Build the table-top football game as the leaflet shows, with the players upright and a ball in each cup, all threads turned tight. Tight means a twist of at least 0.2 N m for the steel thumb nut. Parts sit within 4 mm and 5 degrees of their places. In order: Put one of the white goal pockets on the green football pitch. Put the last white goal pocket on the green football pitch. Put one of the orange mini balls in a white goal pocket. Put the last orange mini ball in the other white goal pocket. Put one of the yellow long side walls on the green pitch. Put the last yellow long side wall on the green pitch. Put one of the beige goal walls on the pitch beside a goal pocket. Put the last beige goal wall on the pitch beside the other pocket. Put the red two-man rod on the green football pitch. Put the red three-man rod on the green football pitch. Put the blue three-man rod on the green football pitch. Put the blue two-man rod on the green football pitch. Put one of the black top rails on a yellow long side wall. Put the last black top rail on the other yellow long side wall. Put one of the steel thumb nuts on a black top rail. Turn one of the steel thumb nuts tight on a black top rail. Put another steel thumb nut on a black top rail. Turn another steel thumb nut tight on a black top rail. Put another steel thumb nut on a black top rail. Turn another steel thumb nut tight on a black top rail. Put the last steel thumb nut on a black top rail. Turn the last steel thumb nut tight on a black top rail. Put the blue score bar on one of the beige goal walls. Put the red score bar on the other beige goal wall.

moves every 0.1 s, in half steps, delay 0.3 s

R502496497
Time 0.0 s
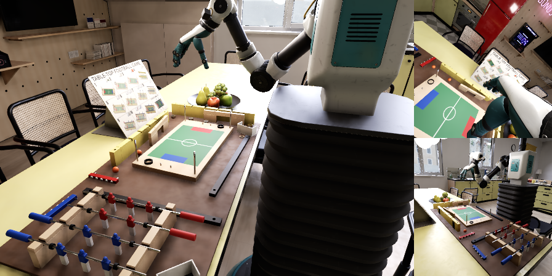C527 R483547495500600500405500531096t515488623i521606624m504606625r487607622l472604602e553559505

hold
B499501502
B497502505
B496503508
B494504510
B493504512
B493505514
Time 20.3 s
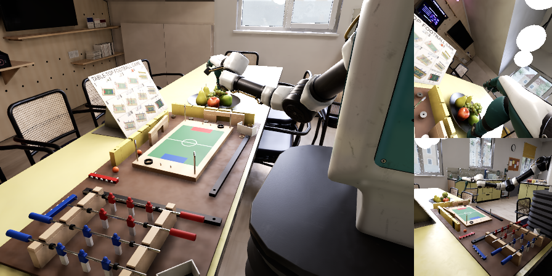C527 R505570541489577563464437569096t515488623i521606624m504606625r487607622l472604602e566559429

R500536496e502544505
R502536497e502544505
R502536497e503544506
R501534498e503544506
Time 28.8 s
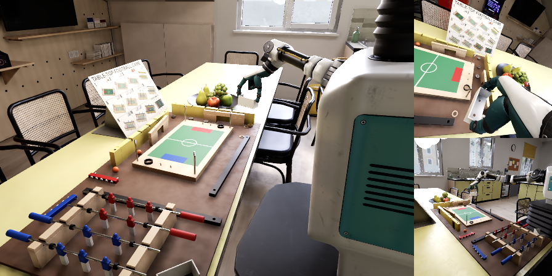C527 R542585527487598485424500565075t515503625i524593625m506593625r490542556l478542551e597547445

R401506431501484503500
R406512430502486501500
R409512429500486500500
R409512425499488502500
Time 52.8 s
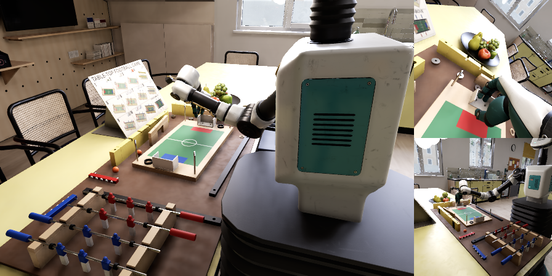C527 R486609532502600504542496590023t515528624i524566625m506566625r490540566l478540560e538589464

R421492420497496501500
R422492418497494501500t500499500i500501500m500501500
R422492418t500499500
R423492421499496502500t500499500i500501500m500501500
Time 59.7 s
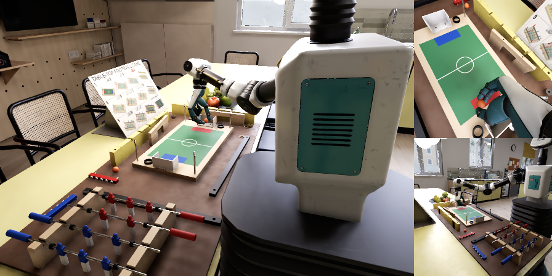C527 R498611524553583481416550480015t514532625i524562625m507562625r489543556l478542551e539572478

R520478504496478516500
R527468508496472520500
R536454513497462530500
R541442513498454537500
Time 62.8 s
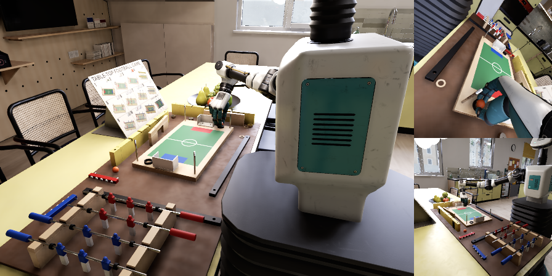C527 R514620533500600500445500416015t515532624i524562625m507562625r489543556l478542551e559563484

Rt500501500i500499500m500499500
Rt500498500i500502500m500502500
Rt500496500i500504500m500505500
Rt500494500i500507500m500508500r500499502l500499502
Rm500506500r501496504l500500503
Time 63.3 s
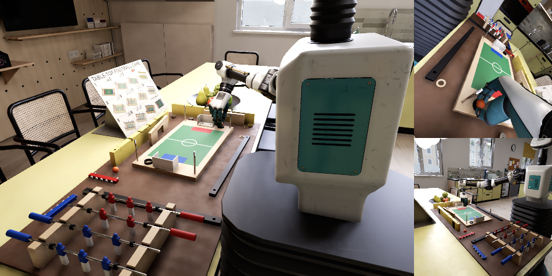C527 R514620533500600500445500416016t515531624i524562625m507562625r489543556l478542551e558563484

Rm500503500r500499505l500499503
Rr500499503l501498505
R503488495r500501504
R503474495l500500503
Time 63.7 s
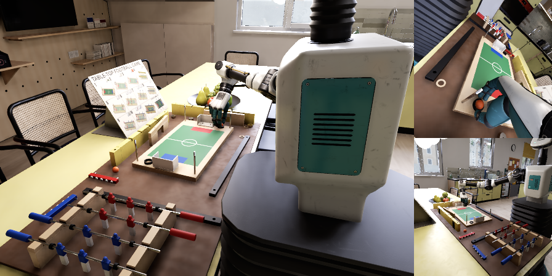C527 R514620533500600500445500416029t514525624i524569625m507570625r490541559l478541553e558563484

R503462495r500501503l500500502
R502458497r500500502
R502466497l501500501
Rr500499501l501500501
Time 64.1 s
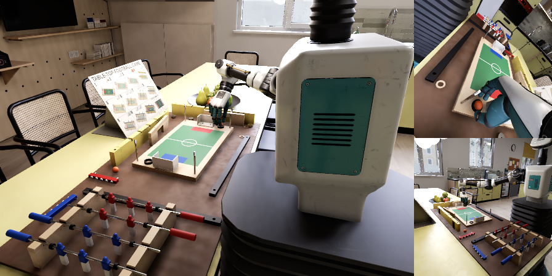C527 R514617533500600500445500416030t514524624i524569625m507570625r490541563l478539558e559562485

Rr500499501
R501496494
hold
hold
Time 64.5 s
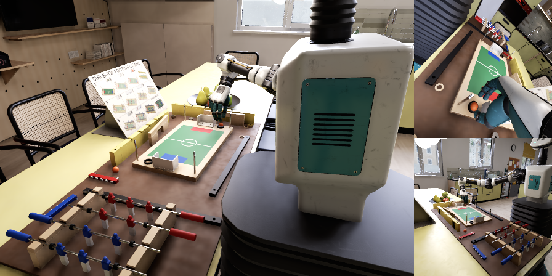C527 R514613533500600500445500416030t514524624i524569625m507570625r490541565l479539559e561559486

R501472494
R498446492
R486418481
R468410464
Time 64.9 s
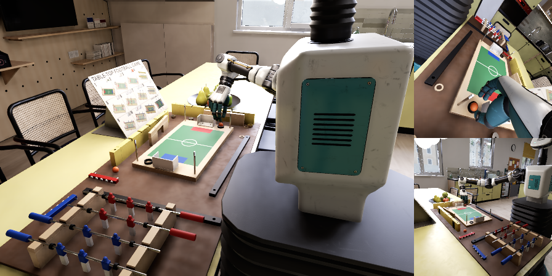C527 R514613533500600500445500416030t514524624i524569625m507570625r490540566l479539560e562559486

R447424443
R430454429
R418478420
R412494419
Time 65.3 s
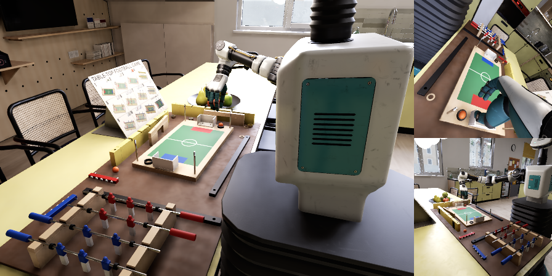C527 R509597529500600500445500416030t514524624i524569625m507570625r490540566l479539560e566553487

R414500420
R412500419
R414500420
R413502418
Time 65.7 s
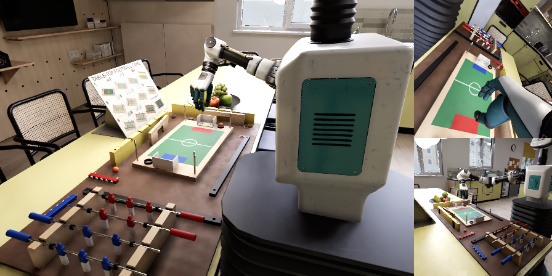C527 R492594513501600500445500416030t514524624i524569625m507570625r490540566l479539560e565556487

R416502421
R416500421
R412500419
R413500418
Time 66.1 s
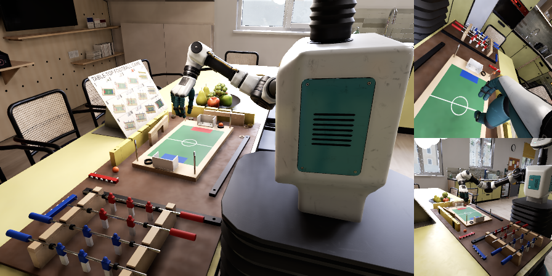C527 R477595499500600500445500416030t514524624i524569625m507570625r490540566l479539560e551569481

R417500420
R416500421
R414502420
R415502419
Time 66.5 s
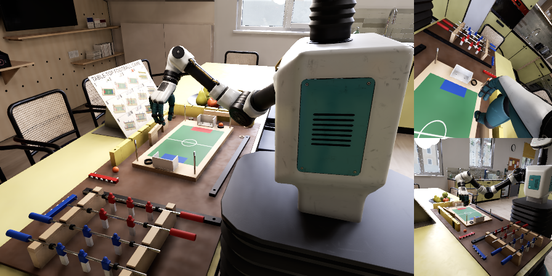C527 R457595481500600500445500416030t514524624i524569625m507570625r490540566l479539560e532580470

R415502419
R416504421
R417516422
R425534429
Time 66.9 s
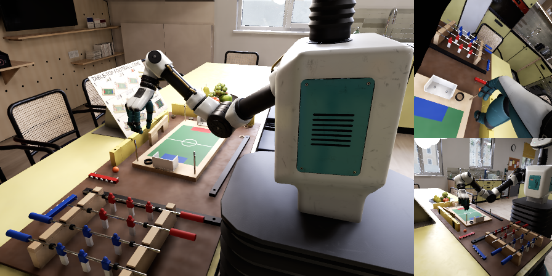C527 R439597465500600500445500416030t514524624i524569625m507570625r490540566l479539560e513583454

R441562442
R457580458
R478578478
R491562491
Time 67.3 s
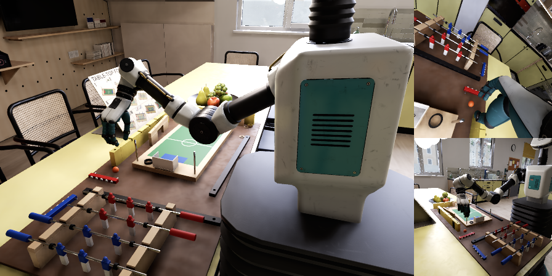C527 R422602450501600500445500416030t514524624i524569625m507570625r490540566l479539560e498581439

R501532498
R504510497
hold
hold
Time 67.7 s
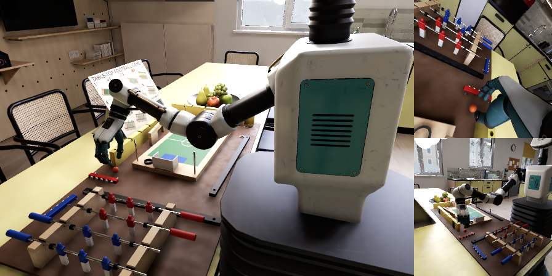C527 R418617446501600500445500416030t514524624i524569625m507570625r490540566l479539560e497582433

hold
hold
R501496498
R500496500
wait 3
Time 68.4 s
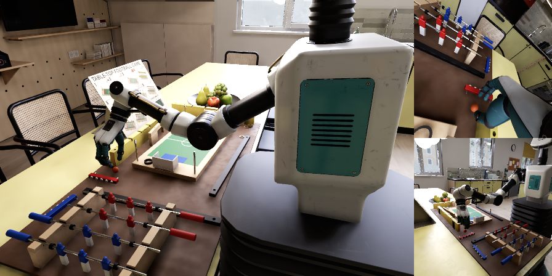C527 R418618447500600500445500416030t514524624i524569625m507570625r490540566l479539560e497583432

R502516497
R501532498
R504542497
R501536498
R501522498
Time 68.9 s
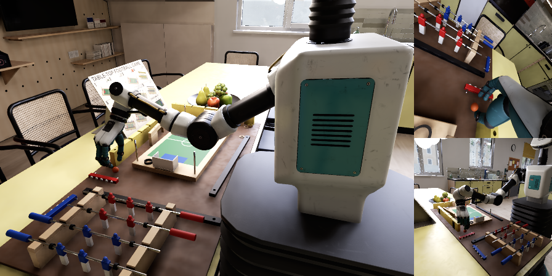C527 R418620447500600500445500416030t514524624i524569625m507570625r490540566l479539560e497583433

R501504498
hold
Rt501506500i500495500m500495500
hold
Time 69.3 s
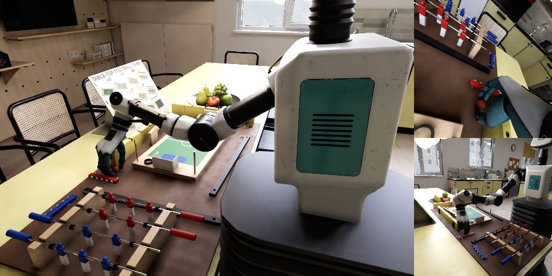C527 R418627447500600500445500416030t514524624i524569625m507570625r490540566l479539560e498584432

Ri500494500m500495500
Rt500504500i500494500m500495500
Rt500504500i500494500m500495500
Rt499500500i499494500m500498500
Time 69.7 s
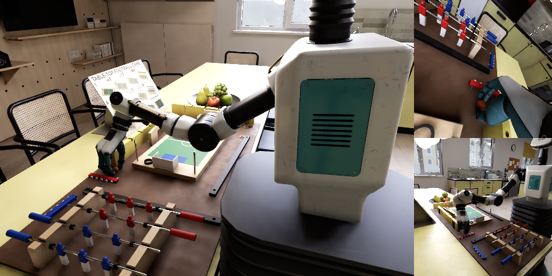C527 R418626447500600500445500416021t515529624i524565626m507565625r490540566l479539560e498584432

Rt500504499i499498499
Rt501509497i499497498m499498498r500500498l500500498
Rt502512496i499497498m499497498r500500497
Rt501509498r500500497l501500497
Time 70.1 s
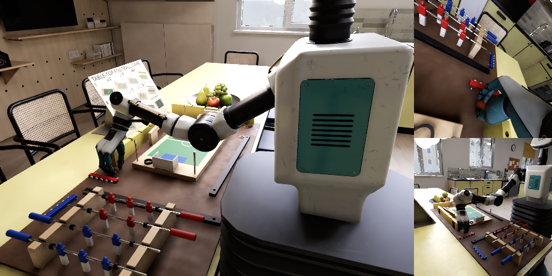C527 R418626447500600500445500416017t515529625i524560626m507562626r490540566l479539560e498584432

Ri499495499m500496499r500500497
R502484497r500500497l501501498
R502472497r500500497l500500498
R501464498
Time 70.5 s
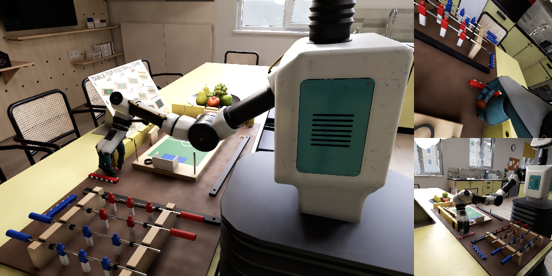C527 R418626447500600500445500416015t515532624i524561625m506563625r490540563l479539557e498584432

R501468498r500501497l500500498
R501478498
hold
Rr500501498l500501498
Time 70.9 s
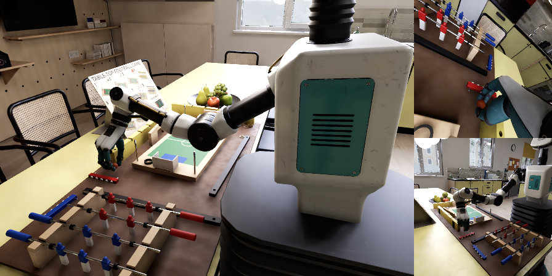C527 R418622447500600500445500416015t515531624i524561626m506562625r490540560l479539555e498584432

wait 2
R499474502500506500500
R498452508500516500500
R493440521500536500500
R488444534500552500500
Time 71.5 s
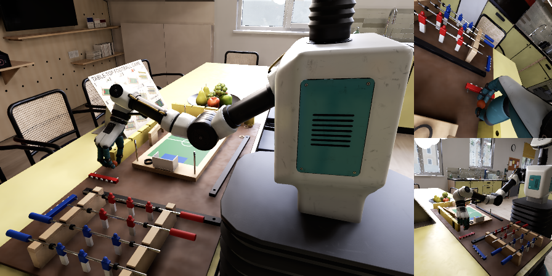C527 R418620447500600500445500416015t515531624i524561626m506562625r490542556l478541552e497583432

R484448541500562500500
R482452540500564500500
R482456540501566498500
R482456540503566499500t500509497r499501500l500501499
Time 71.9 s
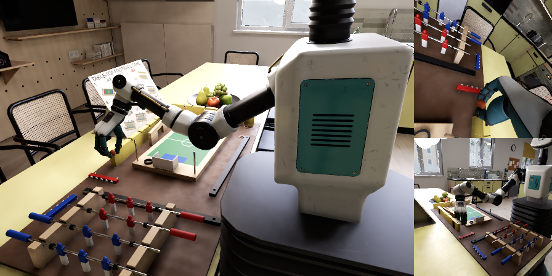C527 R417612450500600500432500427015t515531624i524561626m506562625r490542556l478541552e498583434

R481454542502566501500t501510497i499494498m500495498
R484454541502566501500t501511497
R484454541502566501500r500501499
R483458539500562500500
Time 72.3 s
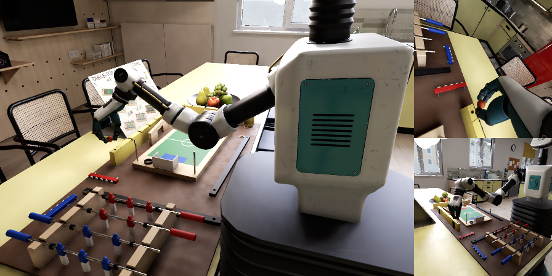C527 R412602460501600500405501470015t515531624i524561626m506562625r490542556l478541551e498583434

R485466531500550500500
R490472522502536501500
R497484510503520499500
hold
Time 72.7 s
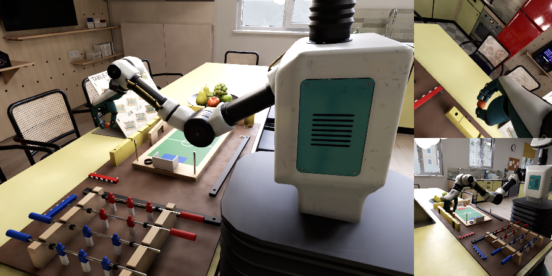C527 R409593469500600499401500515015t515532624i524561625m506562625r490543556l478542551e494580432

hold
hold
hold
hold
